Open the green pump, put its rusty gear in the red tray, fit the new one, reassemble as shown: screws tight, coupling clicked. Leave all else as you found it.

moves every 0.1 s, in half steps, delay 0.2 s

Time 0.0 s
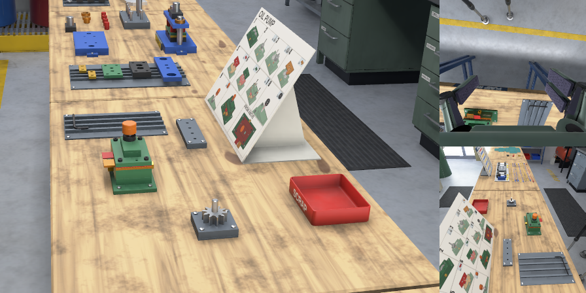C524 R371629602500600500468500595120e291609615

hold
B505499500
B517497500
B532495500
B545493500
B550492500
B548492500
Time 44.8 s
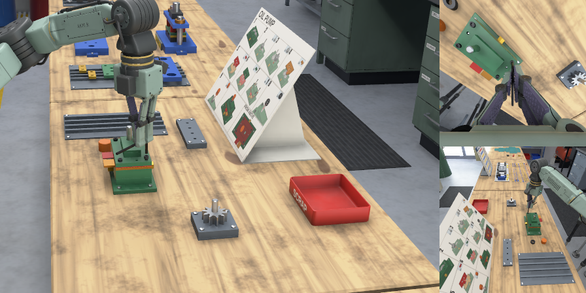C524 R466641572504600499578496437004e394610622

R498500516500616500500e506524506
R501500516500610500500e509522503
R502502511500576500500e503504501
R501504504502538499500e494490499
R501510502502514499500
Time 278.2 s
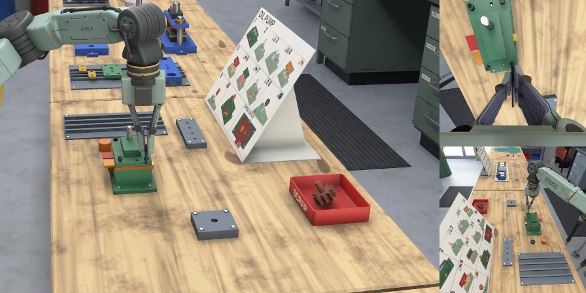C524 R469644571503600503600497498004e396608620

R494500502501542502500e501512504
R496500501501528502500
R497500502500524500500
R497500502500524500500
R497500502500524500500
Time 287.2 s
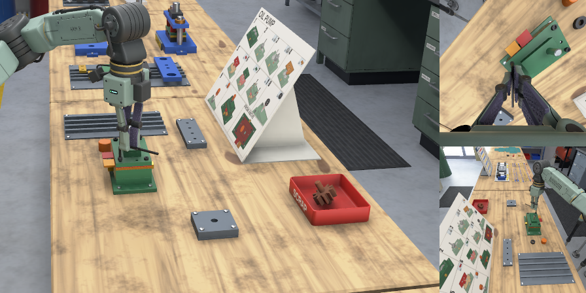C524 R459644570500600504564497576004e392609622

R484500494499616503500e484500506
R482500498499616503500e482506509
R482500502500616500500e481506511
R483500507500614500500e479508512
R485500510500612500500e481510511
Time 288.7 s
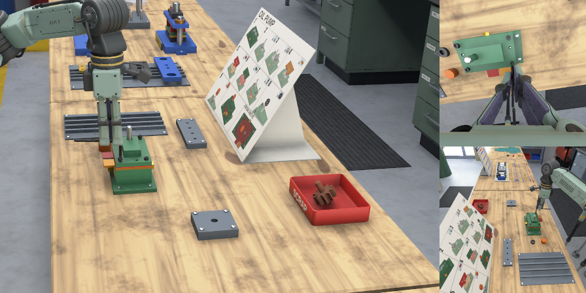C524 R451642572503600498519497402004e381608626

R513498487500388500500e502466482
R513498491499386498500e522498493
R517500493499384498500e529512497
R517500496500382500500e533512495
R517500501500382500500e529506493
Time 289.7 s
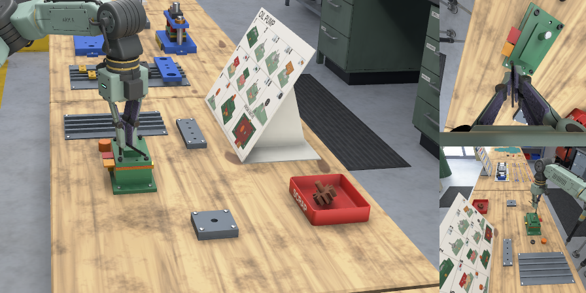C524 R459642570499600504562497579004e389600620

R502500518502382499500e494496502
R498500518502384499500e492502506
R495500518500384500500e486498504
R494500516500394500500e483496504
R493498512500412500500e491508508
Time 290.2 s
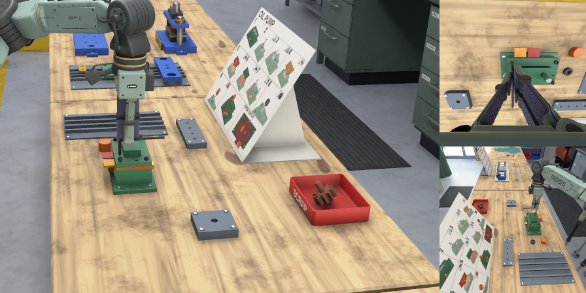C524 R460642574496600502466497594004e388600620

R494500506500436500500e493510507
R497504502500468500500
R498508501500486500500
R498514501
R500514500
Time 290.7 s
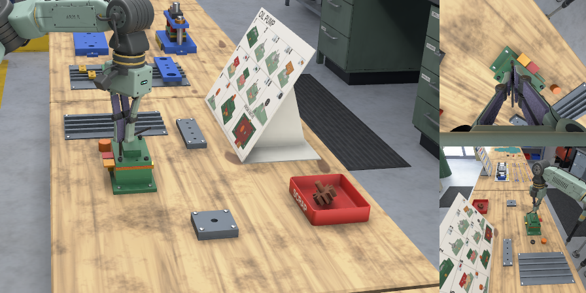C524 R458642576496600500418497557004e385601621

hold
hold
R506500494500548500500
R509500489500596500500e537536504
R509500484500616500500e538538503
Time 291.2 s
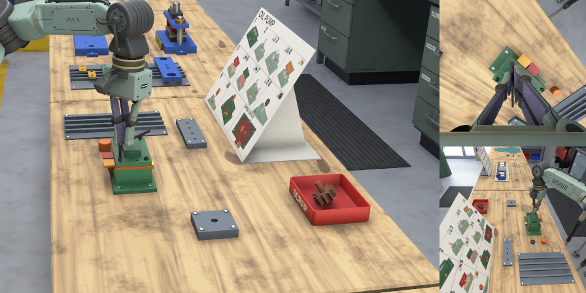C524 R458644576496600499420497560004e385601622

R506500484500616500500e529528500
R502500482500616500500e515510497
R498500482500616500500e509506499
R494500484499612498500e501504502
R490500485498614501500e494496502
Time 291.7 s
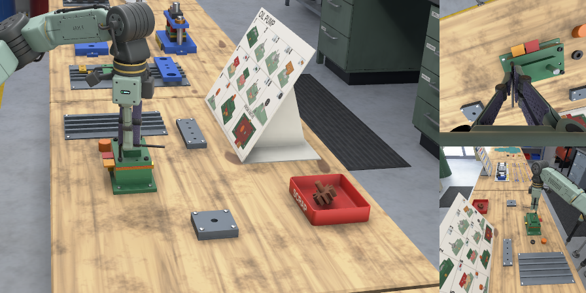C524 R460644571498600505526496596004e393609622

R488500489498614501500e492500503
R486500490500616500500e486498504
R484500494500612500500e488508508
R482500498501614502500e485508510
R482500502499616503500e482506509
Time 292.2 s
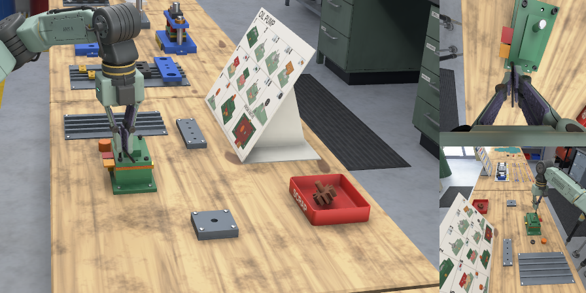C524 R457644568503600504598496522004e390610624

R483500507499614503500e482512512
R485500510500614500500e478506510
R486500512500614500500e477500508
R490500514500618500500e487512509
R494500516502616499500e490510507
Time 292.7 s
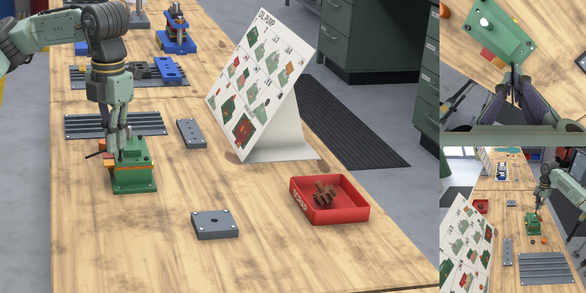C524 R452644570504600499564496424004e384612626

R498500518502612499500e499518506
R501498516502598499500e498510504
R501492504500526500500e486470493
R501484490502442499500e479446487
R502486484502398499500e484448484
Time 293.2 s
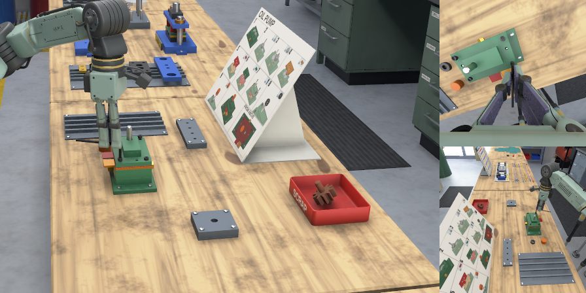C524 R451643573502600496490496401004e382612627

R505496482500386500500e483442478
R509500484500386500500e491452479
R511498488500388500500e507476486
R513500491500386500500e524500493
R516500492500382500500e533510495
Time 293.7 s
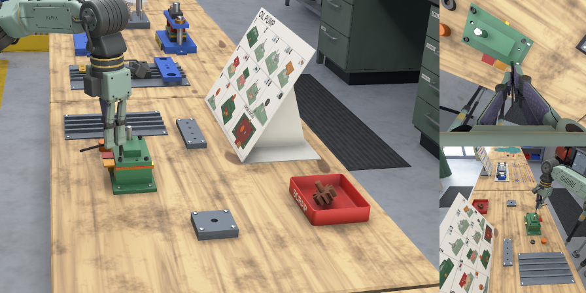C524 R453642569504600501580497440004e380600622

R518500495500382500500e529504493
R517500501500384500500e524504493
R518500505500382500500e515492490
R517502508502382499500e512494492
R514500510502382499500e515504497
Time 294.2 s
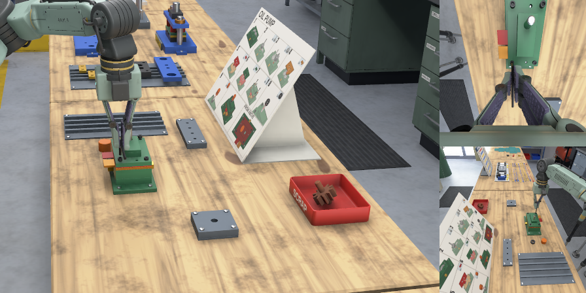C524 R457642568501600504594497534004e387601621

R510500515499384498500e505498497
R507500517500382500500e500500500
R502498518500380500500e496500501
R499500517500380500500e492500503
R495500518500384500500e486496504
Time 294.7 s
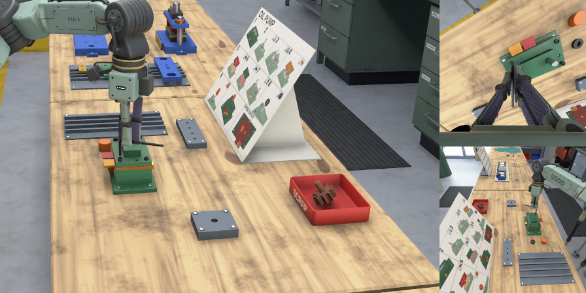C524 R460642573497600503499497600004e389600620

R494500516500394500500e486502507
R493500512500408500500e488506508
R493500507500438500500e489502505
R495502503500466500500
R498508501500488500500
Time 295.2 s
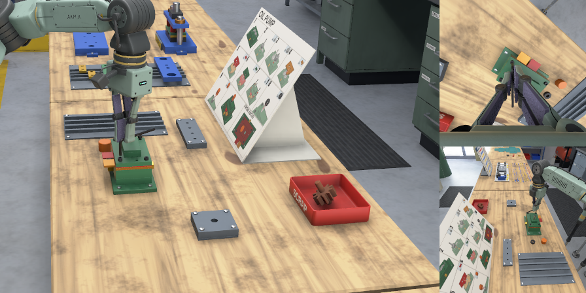C524 R459642576496600500424497565004e386600621

R500516500500496500500
R500514500
hold
hold
R506500494500550500500
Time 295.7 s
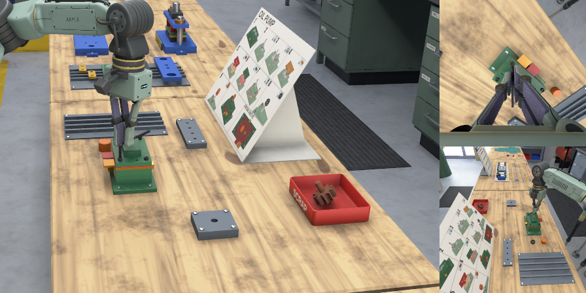C524 R458644576496600499418497557004e384601622

R509500489500598500500e537536504
R509500484500614500500e540538502
R505500482500616500500e534536501
R502500482500614500500e518512498
R498500482500614500500e509508499
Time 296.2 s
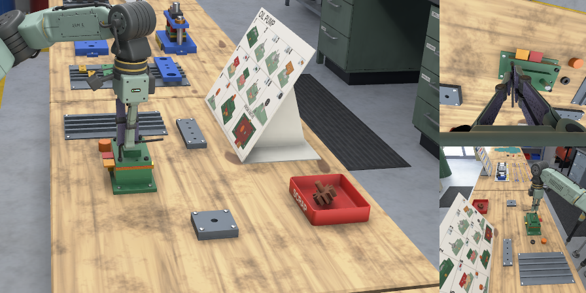C524 R460644574496600502473497596004e390607622

R494500484500614500500e500500500
R490500485498616501500e497502502
R488500489498614501500e491500504
R486500490498616501500e486498504
R484500494500616500500e487506509
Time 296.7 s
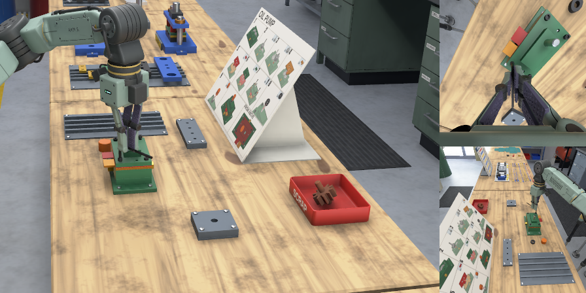C524 R459644569500600504572497569004e393609622

R482500498500614500500e482504509
R482500502500616500500e479502509
R483500507501616502500e481508511
R485500510501614502500e479504509
R487500513501616502500e477500508
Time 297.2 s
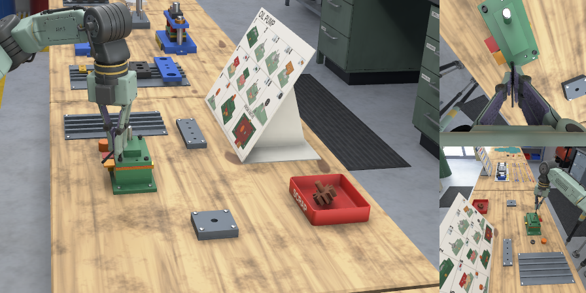C524 R454644568504600501591496458004e387611625

R490500514500616500500e486508507
R494500516502616499500e488510508
R498500518502610499500e500522507
R501498516500598500500e503518505
R501492504500530500500e486470493
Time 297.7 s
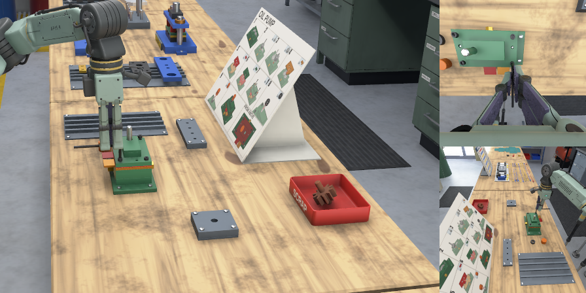C524 R451644572503600497506496400004e383614628

R501486490502444499500
R502484484502400499500
R503494483500388500500
R509500484500384500500e495458482
R511500488500386500500e510478486
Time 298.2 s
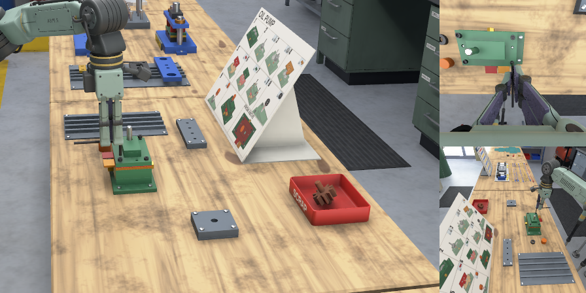C524 R452642571504600498536497407004e380606625

R514500488500384500500e527504494
R516500492500388500500e527504494
R518500498500386500500e522494490
R517500501500384500500e522498490
R517500503500382500500e521498491
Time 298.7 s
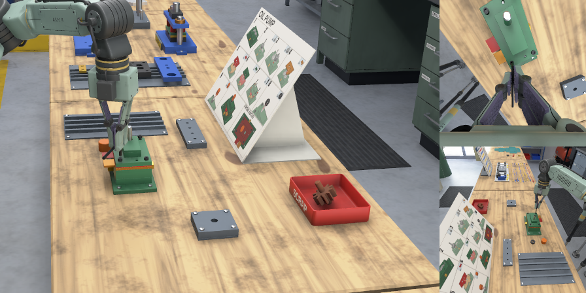C524 R455642568503600502599497488004e384601622

R514500507500384500500e514496493
R514498510502384499500e515504497
R512500514502380499500e507500496
R508502516500384500500e502500499
R502500518500384500500e497502502
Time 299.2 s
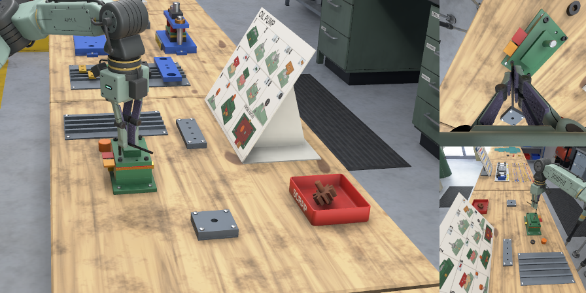C524 R459642570499600504554497584004e389600620

R501500519500382500500e491498504
R498500518500382500500e483494504
R493498514500394500500e488506508
R491500511500408500500e487508509
R494502509500436500500
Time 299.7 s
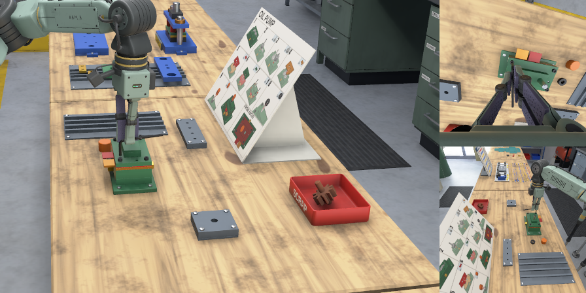C524 R459642575496600501441497581004e387600621

R496502505500466500500
R498506501500484500500
R500514500
R500514500
hold
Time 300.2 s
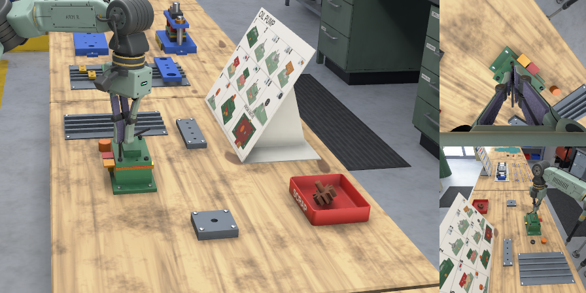C524 R458643576496600499418497557004e384600621

R500502500
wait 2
R503500498502530499500
R509500492502578499500e528526503
R510500486500606500500e538536503
R506500484500612500500e538542503
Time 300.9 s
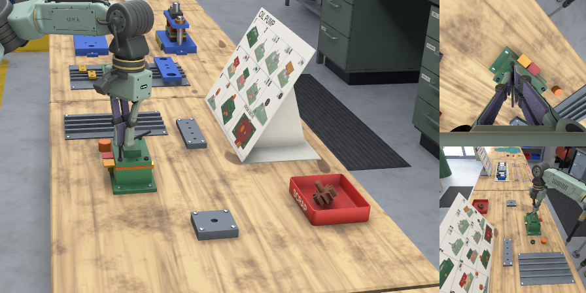C524 R459644576496600500429497571004e387603622

R503500483500614500500e527530501
R501500483500614500500e512506497
R496500483500612500500e499494498
R492500484498612501500e498502501
R488500486498616501500e495504503
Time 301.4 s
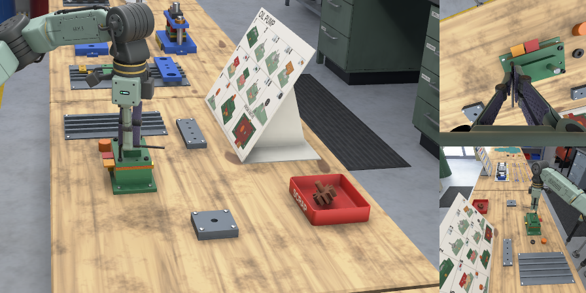C524 R460644571498600504528496596004e393608622

R486500490498616501500e494510506
R484500494500616500500e486502507
R483500497501614502500e487506509
R481500501501616502500e482506509
R483500504499614503500e475498509
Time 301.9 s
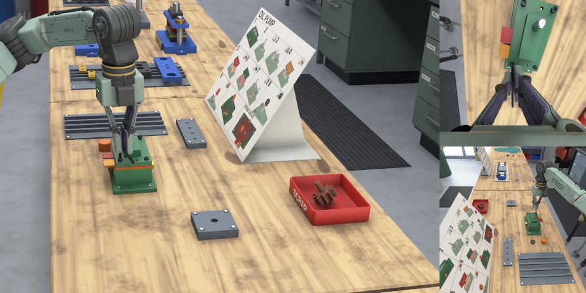C524 R456644568503600504598496519004e390610624

R484500508498616501500e475502509
R486500512500616500500e481510511
R488500515502614499500e484510508
R491500516503614501500e488510508
R497500517501612502500e490506507
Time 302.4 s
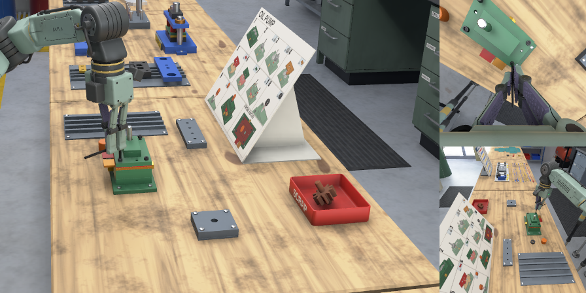C524 R452644569504600499570496429004e385612626

R499500517500612500500e502520506
R501496509500560500500
R499486496502470499500
R500484486502406499500e480440484
R503490483500388500500e482442483
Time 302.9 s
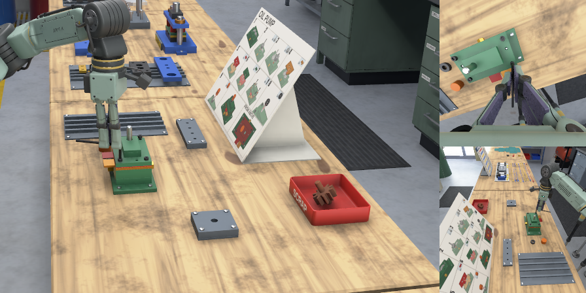C524 R451644573502600496486496401004e384616628

R507498486500390500500e489450481
R510502486500386500500
R513500487500384500500e510476486
R516498492499384498500e523496492
R519500497500382500500e526502492
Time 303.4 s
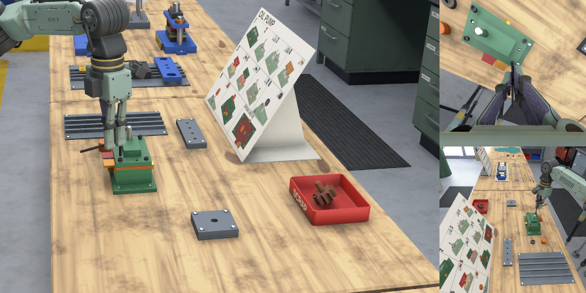C524 R453642569504600501581498442004e382600622

R518500498500386500500e529508493
R517500501502382499500e518496491
R514500507500382500500e513494491
R514500510500382500500e514502496
R513500513500384500500e508498497
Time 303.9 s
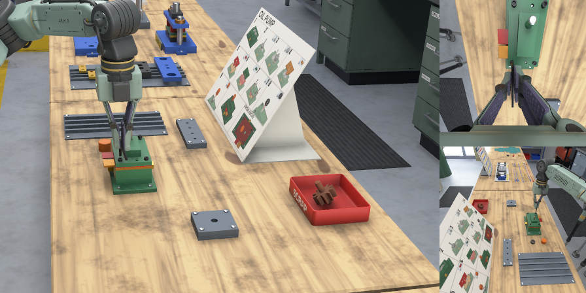C524 R457642568501600504593497537004e387600620

R508500516502384499500e504502499
R504500517502384499500e496498501
R502500518499382498500e492500503
R498500518500380500500e486498504
R492500517500386500500e486502507
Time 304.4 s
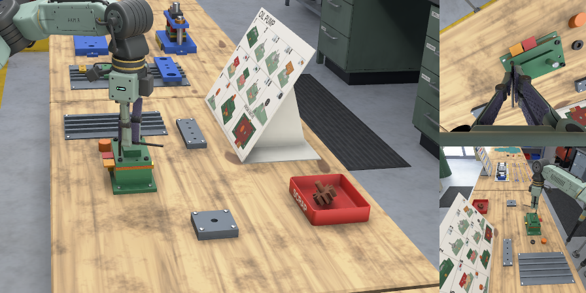C524 R460642573497600503497497600004e388600620

R493500514500402500500e487506509
R494500509500428500500
R496502505500458500500
R497506502500480500500
R500512500500492500500
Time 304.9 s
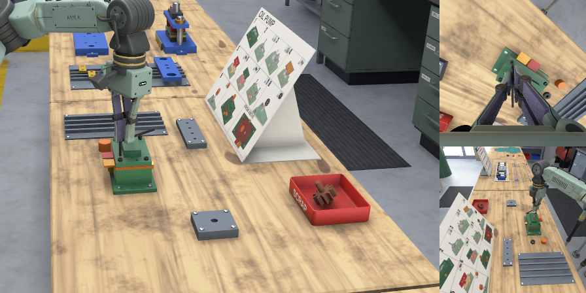C524 R459642576496600500424497565004e385600621

R500514500
hold
R500504500
hold
hold
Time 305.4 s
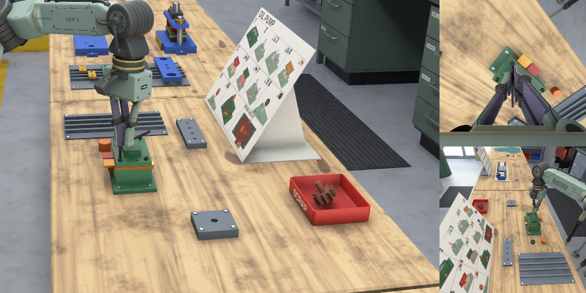C524 R458644576496600499418497557004e384600621

R506500494500548500500
R509500489500598500500e533538507
R509500484500616500500e537540504
R506500484499616498500e534540504
R502500482498614501500e520520501
R498500482498614501500e512510499
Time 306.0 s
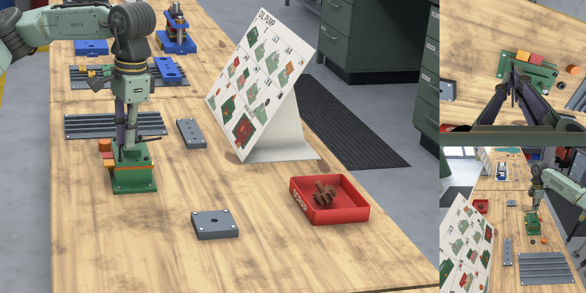C524 R460644574496600502473497596004e392609623

R494500484500612500500e497496499
R490500485500616500500e498502501
R487500487500614500500e493502504
R486500490498614501500e490504507
R484500494499616503500e486502507
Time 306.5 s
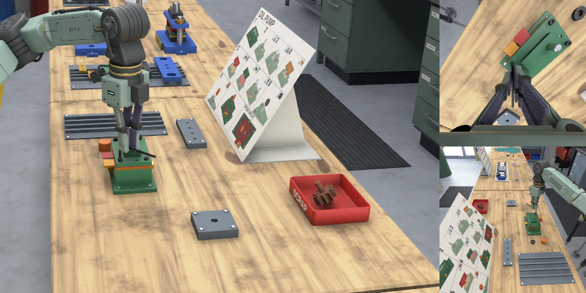C524 R459644570500600505565497576004e393609622

R482500498501616502500e484504508
R482500502500612500500e482508509
R483500507498614501500e478506510
R485500510501616502500e477500508
R486500512503614501500e485510510
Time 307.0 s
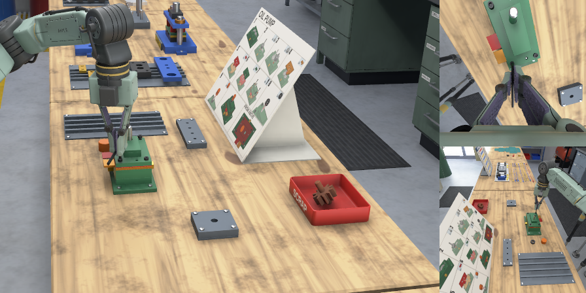C524 R455644568504600502598497479004e388611625

R491500516503616501500e485510510
R494500516501612502500e484502506
R498500518500612500500e492510506
R501498516500600500500e506524506
R501492504500522500500e503500498
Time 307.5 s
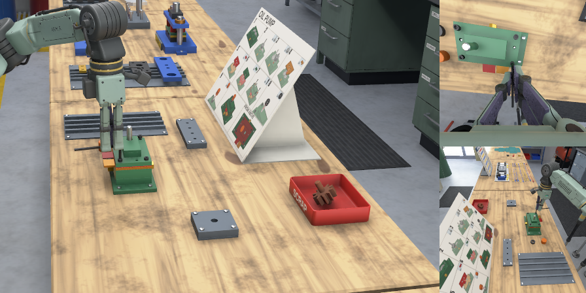C524 R451644571503600498525497403004e383613627

R501484490502436499500e488458489
R502486484502396499500e481436482
R505496482500388500500e488448482
R509500484500388500500e491452479
R510500486500390500500e499462481
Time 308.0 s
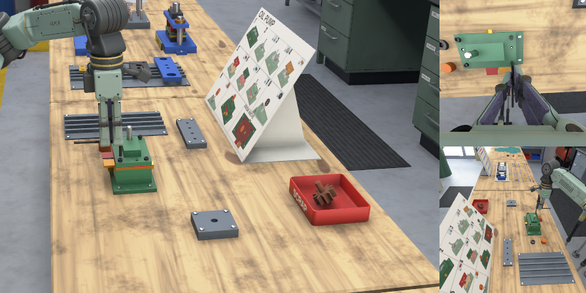C524 R451642571504600499529498404004e381608626

R513498491499386498500e518492491
R517500493499382498500e524500493
R519502497500384500500e526500492
R516500499500386500500e526504492
R513500501500416500500e516500494
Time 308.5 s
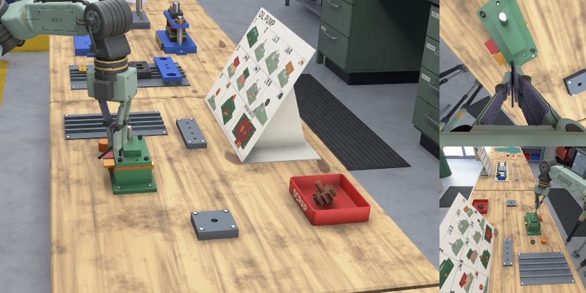C524 R455642568503600503600497491004e385601621

R507502503500456500500
R503508501500484500500
R500516500
R500512500500500500500
R500506500
